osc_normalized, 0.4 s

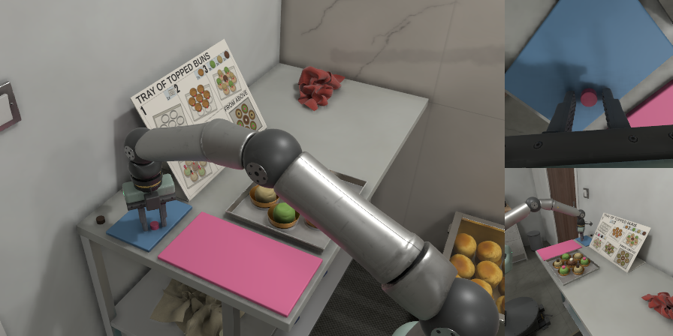R 728 27 24, 0 0 -100, -52 -85 0, 34. Base. Camera -30 603 863, 50 -63 -59, -78 -62 0

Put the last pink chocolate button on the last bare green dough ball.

[-0.003, -0.002, 0.026, 0.005, 0.005, 0.000, 0.71, 0.000, 0.000, 0.000]
